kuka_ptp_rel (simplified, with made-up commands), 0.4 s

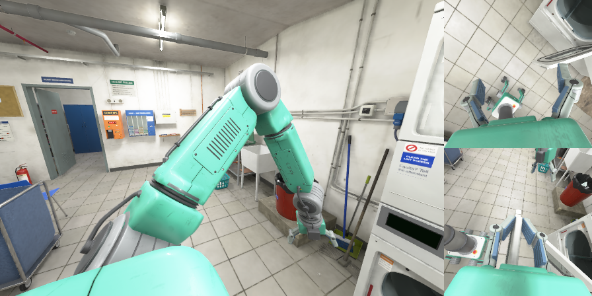R joints 118 37 55 119 -15 -17 108, 419 -21 1205, -2 85 -52, 100 2 0, 12. L joints 139 18 3 113 106 16 111, 528 359 1087, 33 7 -94, 76 -62 22, 116. Torso joints 482. Base. Head 68 14. Camera 80 82 1536, 36 90 -24, 93 -37 -1

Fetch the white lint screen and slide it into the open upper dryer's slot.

R: PTP_REL {A1 -0.05, A2 0.38, A3 -0.01, A4 0.11, A5 -0.06, A6 -0.16, A7 -0.16}
R: GRIP(0.0)
L: PTP_REL {A1 0.07, A2 -0.32, A3 0.09, A4 0.08, A5 0.05, A6 0.05, A7 0.25}
SET_base({forward 70.2, left 105.5, turn_left 0.09})
